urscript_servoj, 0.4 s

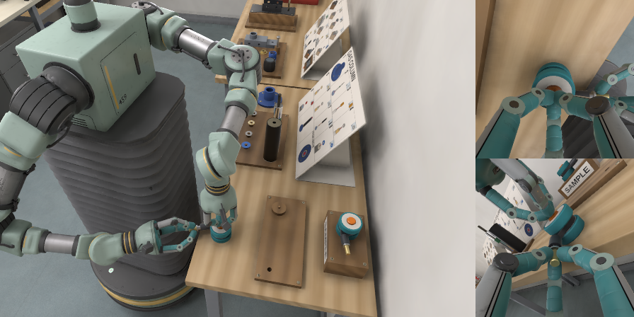R joints -35 30 -6 116 -33 23 -151, 334 -194 23, 84 54 0, 11 -17 -98, 5, tips 0 -11 146, 10 6 145, -9 5 145. L joints 88 -14 -106 77 -114 88 -53, 412 -170 64, 1 -1 -100, -47 -88 0, 0, tips 0 5 145, 5 -3 145, -4 -4 145. Torso joints 329. Base. Camera 606 -632 836, -21 66 -72, 95 31 1
servoj([-0.6077, 0.5201, -0.1095, 2.0320, -0.5824, 0.3989, -2.6396]) # right
rq_move(246) # right
set_thumb([0.000, -0.011, 0.146]) # right
set_index([0.010, 0.006, 0.145]) # right
set_middle([-0.009, 0.005, 0.145]) # right
servoj([1.5397, -0.2443, -1.8508, 1.3485, -1.9952, 1.5365, -0.9212]) # left
rq_move(255) # left
set_thumb([0.000, 0.005, 0.145]) # left
set_index([0.005, -0.003, 0.145]) # left
set_middle([-0.004, -0.004, 0.145]) # left
set_torso([0.329])
set_base([0.000, 0.000, 0.0000])

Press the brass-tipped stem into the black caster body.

servoj([-0.5625, 0.5285, -0.1375, 2.0248, -0.5809, 0.3609, -2.6107]) # right
rq_move(255) # right
set_thumb([0.000, 0.002, 0.139]) # right
set_index([-0.007, -0.004, 0.134]) # right
set_middle([0.008, -0.005, 0.134]) # right
servoj([1.5116, -0.2484, -1.8708, 1.3300, -2.0036, 1.5224, -0.9255]) # left
rq_move(171) # left
set_thumb([0.000, -0.024, 0.123]) # left
set_index([-0.031, 0.017, 0.110]) # left
set_middle([0.032, 0.018, 0.109]) # left
set_base([0.000, 0.000, 0.0001])
